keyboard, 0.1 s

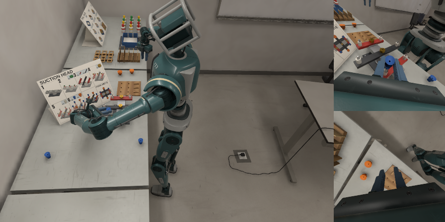R -104 926 1438, -1 100 0, 83 1 -56, 25. L -289 977 921, 66 35 67, 71 0 -70, 23. Base. Camera 1970, 5 72 69, 100 -7 0

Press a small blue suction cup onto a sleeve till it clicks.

L> f2 x10
